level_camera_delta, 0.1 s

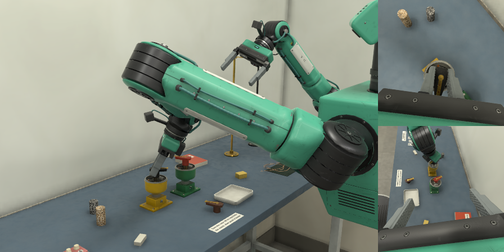R 162 199 1411, -65 65 -40, -71 -33 62, 110. L -100 455 1190, -47 88 0, -1 0 100, 23. Camera 567, 0 26 97, 100 0 0

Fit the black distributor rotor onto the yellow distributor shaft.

R500500500 L499501501500500500515
